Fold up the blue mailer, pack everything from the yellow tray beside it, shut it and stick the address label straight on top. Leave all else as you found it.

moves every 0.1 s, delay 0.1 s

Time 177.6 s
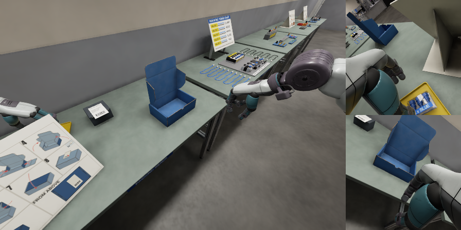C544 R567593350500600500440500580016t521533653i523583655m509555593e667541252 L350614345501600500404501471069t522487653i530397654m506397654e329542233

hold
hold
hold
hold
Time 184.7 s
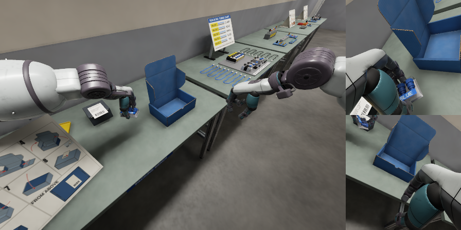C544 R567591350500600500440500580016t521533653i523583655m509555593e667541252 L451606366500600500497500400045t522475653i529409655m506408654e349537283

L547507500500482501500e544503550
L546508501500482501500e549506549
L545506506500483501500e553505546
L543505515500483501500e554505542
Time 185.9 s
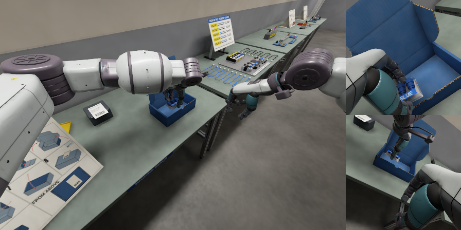C544 R567592350500600500440500580016t521533653i523583655m509555593e667541252 L506613396500600499565499424045t522475653i529409655m506408654e420545331

L507509543501497500500e529504506
L505510541501498500500t500488498m501504499e526506504
L504512538e525507503
L503519527502499500500e520511502
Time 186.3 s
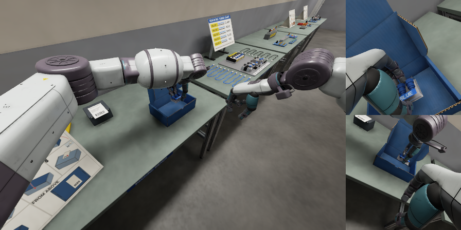C544 R567592350500600500440500580016t521533653i523583655m509555593e667541252 L510618414500600499569499428045t521475653i529409655m506408654e433547333

L501529513e510516500
L499535504e504519499
L498534501e502518498
L498529500e502515498
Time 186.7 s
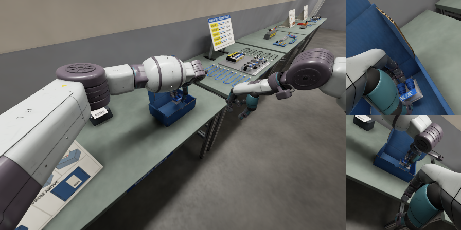C544 R567592350500600500440500580016t521533653i523583655m509555593e667541252 L510630419500600500570500428045t521475653i529409655m506408654e437555333

L500520500e502510498
L500513500e501507499
L500510500e501505499
L499508500t500494499i500504499m500502499
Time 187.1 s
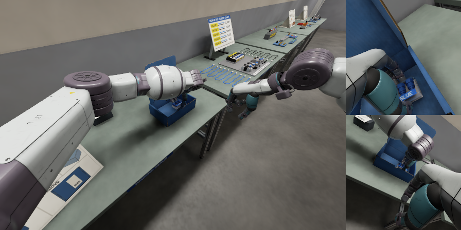C544 R567592350500600500440500580016t521533653i523583655m509555593e667541252 L510639419500600500570500428045t521475653i529409655m506408654e438559333

L500503500t501500500i500501500m500501500
Lt500501500i500499500m500499500
hold
Lt500501500i500499500m500499500
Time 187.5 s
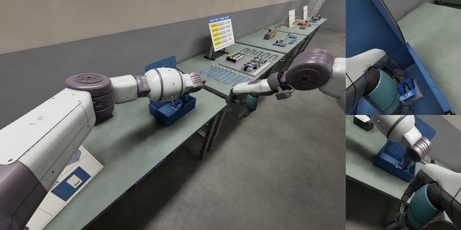C544 R567592350500600500440500580016t521533653i523583655m509555593e667541252 L510640419500600500570501428048t521476653i530408655m506408654e438559333

Li500499500m500498500
Lt500505500i500494500m500495500
Lt500507500i500493500m500493500
Lt500506500m500496500
Lt500503500
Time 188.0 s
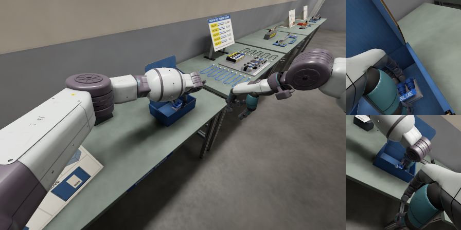C544 R567592350500600500440500580016t521533653i523583655m509555593e667541252 L510640419500600500570501428057t521480653i530403655m506403654e438559333

Lm499499500
hold
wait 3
L500490500
L500478500m501500500
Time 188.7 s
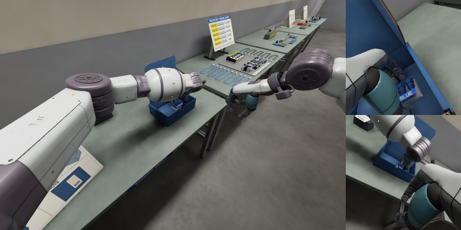C544 R567592350500600500440500580016t521533653i523583655m509555593e667541252 L510640419500600500570501428062t521484653i530401655m505401654e438559333

L500464500
L499456498e492476502
L498458491e488475501
L497466481499501500500e483480500
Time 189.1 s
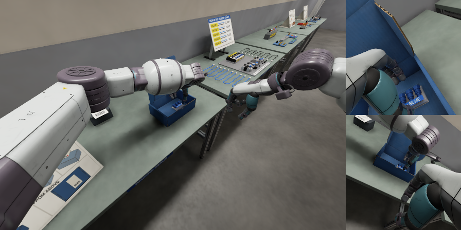C544 R567592350500600500440500580016t521533653i523583655m509555593e667541252 L510624418500600501570501428063t521483653i530401655m506400654e434550333

L495479467499502500500m499500500e473487497
L493487457499503500500e468492495
L490491453499503500500e468495494
L487492453499504500500e466495492
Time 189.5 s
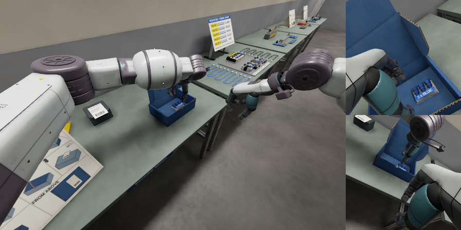C544 R567592350500600500440500580016t521533653i523583655m509555593e667541252 L507615403500600501567501426063t521483653i530401655m506400654e421545331

L478495456499508500500e459495489
L469496459498512500500e449494484
L464498459498514500500e445495479
L462498460498515500500e444494475
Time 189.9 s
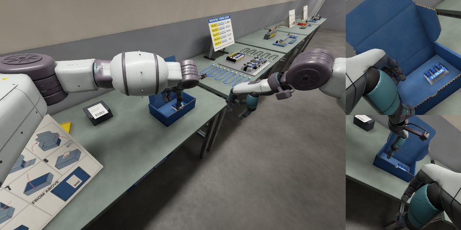C544 R567592350500600500440500580016t521533653i523583655m509555593e667541251 L497612384500600501556501417063t521483653i530401655m505400654e400542325

L461498462498515500500e443494471
L460499465498515500500t500502500i500498500m500498500e446496468
L458496474499516500500e446494463
L455496484499517500500e446494458
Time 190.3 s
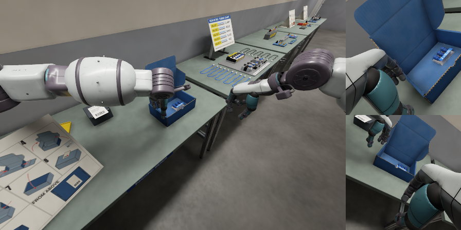C544 R567592350500600500440500580016t521533653i523583655m509555593e667541252 L482611370500600501538501408063t521484653i530400655m505400654e382541315

L452495492499517500500e446494453
L449494497499518500500e447495448
L448494500499518500500e451496446
L449494500499518499500e458497446
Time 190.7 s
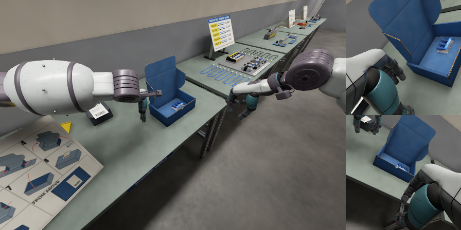C544 R567592350500600500440500580016t521533653i523583655m509555593e667541252 L462609366499600501513501401066t521485653i530399655m505399654e359538296

L449493501500518499500e462497445
L449492501500518499500e468498447
L449494500500518499500e473499449
L448493501500518500500
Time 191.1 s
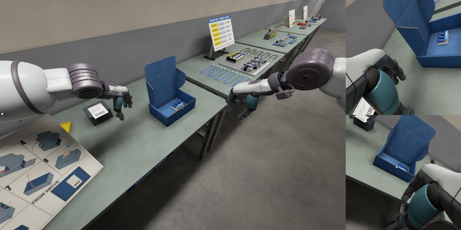C544 R567592350500600500440500580016t521533653i523583655m509555593e667541252 L440606366500600500486500401066t521485653i530399655m505399654e342537273

L448494501500518500500
L449494501500518499500
L449493501500518499500
L449494501499518500500
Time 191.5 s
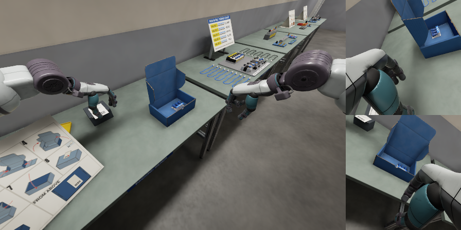C544 R567593350500600500440500580016t521533653i523583655m509555593e667541252 L418603366500600501459500409066t521485653i530399655m505399654e334538255

L449497500499517500500
L449499499500515500500
L448503496500514500500
L448505495499513500500
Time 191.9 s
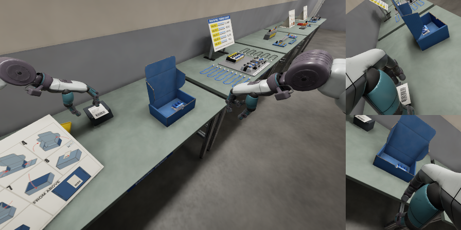C544 R567593350500600500440500580016t521533653i523583655m509555593e667541252 L393602366500600501435501424066t521485653i530399655m505399654e330539243

L448508494499511500500
L448510494499510500500
L447512493499510501500
L447511493500510501500e499500499
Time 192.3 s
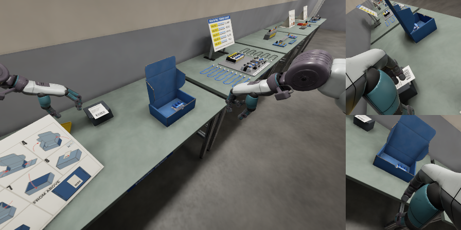C544 R567593350500600500440500580016t521533653i523583655m509555593e667541252 L373605364501600500424501435066t521485653i530399655m505399654e330541240

L448511493500510501500e500498501
L448510493500510501500
L448511493499510501500
L448512492499510501500
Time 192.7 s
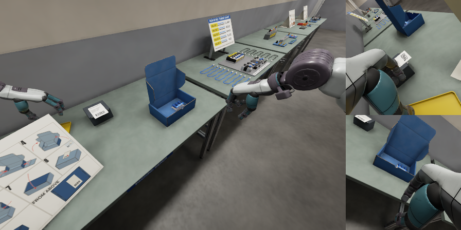C544 R567592350500600500440500580016t521533653i523583655m509555593e667541252 L350609360501600501415501447066t521485653i530399655m505399654e330540239

L448512493499510501500
L451511494499509501500
L471507496499506501500
L491503499
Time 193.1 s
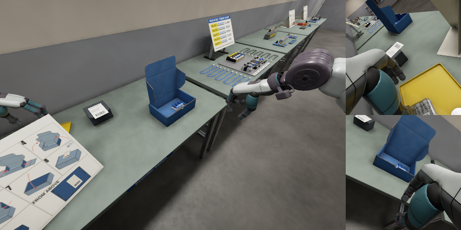C544 R567592350500600500440500580016t521533653i523583655m509555593e667541252 L327613357501600501408502460066t521485653i530399655m505399654e331542245

hold
L501499500
hold
hold
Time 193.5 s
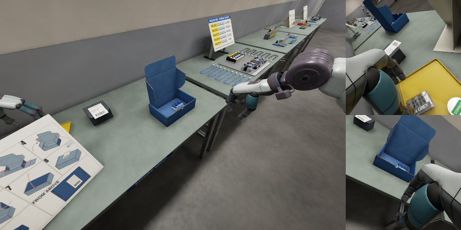C544 R567592350500600500440500580016t521533653i523583655m509555593e667541252 L325614357501600500407501462066t521485653i530399655m505399654e331542247

L499518500e501500503
L500535500500499500500e502504504
L500542501500498500500e502508506
L500540500500498500500
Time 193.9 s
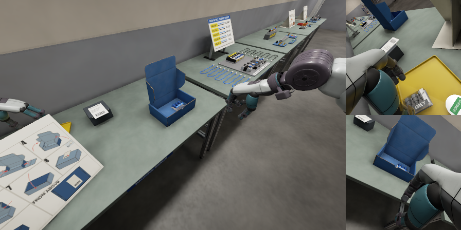C544 R567593350500600500440500580016t521533653i523583655m509555593e667541252 L325621357500600500408500462066t521485653i530399655m505399654e332543248

L500531500
L500521500
L500518500
L500517500
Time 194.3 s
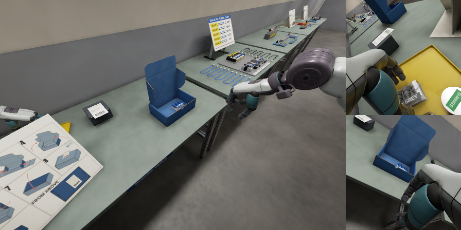C544 R567592350500600500440500580016t521533653i523583655m509555593e667541252 L325636356501600500408500460066t521485653i530399655m505399654e333547251

L500511500
hold
hold
Lt500498500i500502500m500502500
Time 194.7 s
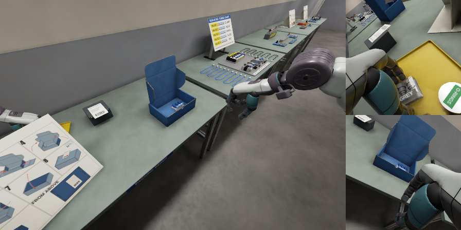C544 R567592350500600500440500580016t521533653i523583655m509555593e667541252 L325639356501600500408500460066t521485653i530399655m505399654e334548252

Lt500494500i500505500m500505500
Lt500491500i500508500m500508500
Lt500490500i500510500m500510500
Lt501494499i500505499m500502499
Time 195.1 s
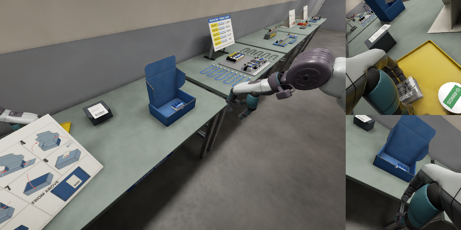C544 R567592350500600500440500580016t521533653i523583655m509555593e667541252 L325639356500600500408500460054t521479653i530405655m505405654e333548252

Lt500502500i500501500m501500500
Lt500496499i500505499m500502499
Lt501484497i500513498m500507499
Lt502471494i500520496m500511498
Lt503472494i500519496
